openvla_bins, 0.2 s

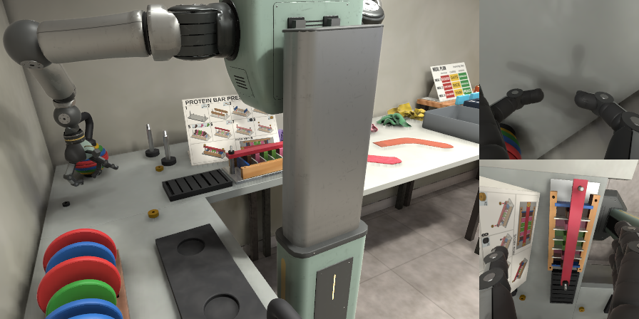R 168 -235 1261, 4 92 39, 55 31 -78, 126, tips 0 -76 145, 23 74 147, 0 74 147, -23 74 147. L -518 73 1080, 7 90 43, -50 40 -76, 34, tips 0 27 129, 23 -100 131, 0 -25 131, -23 -99 132. Base. Camera 548, -4 -92 -39

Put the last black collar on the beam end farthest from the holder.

128 128 128 128 128 128 255 128 128 128 128 128 128 128 128 128 128 128 128 94 140 123 127 104 118 69 128 128 128 128 128 128 128 128 128 128 128 128 128 128 128
